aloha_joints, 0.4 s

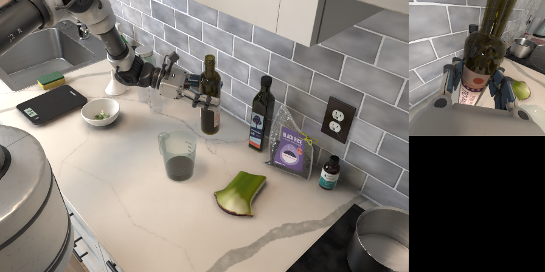R joints -9 70 87 76 -67 -13, 659 -135 1120, 49 -83 -27, -87 -46 -17, 60. Torso joints 307. Camera -92 -678 1738, 61 47 -64, 61 -79 0
[-0.153, 1.225, 1.511, 1.323, -1.168, -0.232, 0.50, 0.307]

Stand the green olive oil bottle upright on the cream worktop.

[-0.076, 1.352, 1.310, 1.322, -1.144, -0.464, 0.41, 0.307]
